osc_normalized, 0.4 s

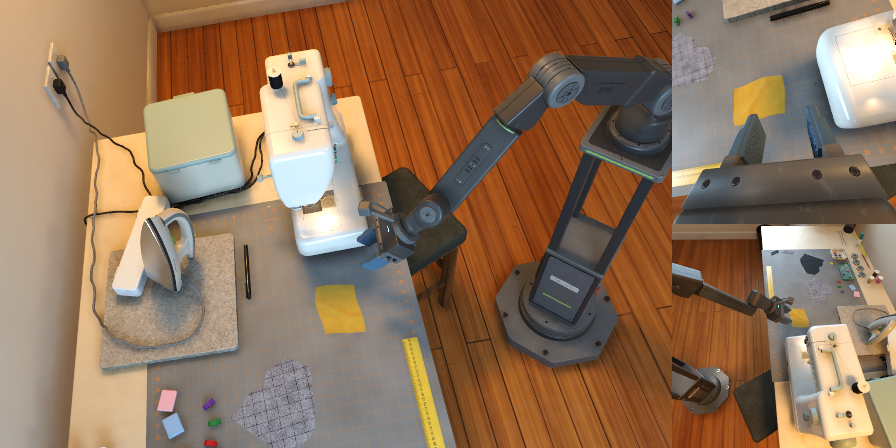R 348 565 860, 54 48 -69, 66 -75 0, 52. Camera -83 1125 2003, 38 -42 -82, -81 -58 -8

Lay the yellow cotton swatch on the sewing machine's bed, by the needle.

[-0.010, 0.205, -0.123, 0.005, -0.022, 0.052, -0.09]
